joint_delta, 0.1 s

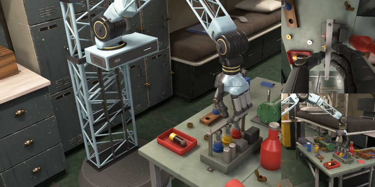R joints -10 49 -22 78 21 56 -18, 857 -50 160, 1 0 -100, 100 2 1, 17, tips 0 -21 176, 30 19 178, 0 19 178, -30 19 178. Torso joints 575. Camera 1500 -961 826, -70 55 -45, 65 76 -9

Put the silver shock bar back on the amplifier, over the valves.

R489473489525499505527512t500493500i500506500m500507500r500507500
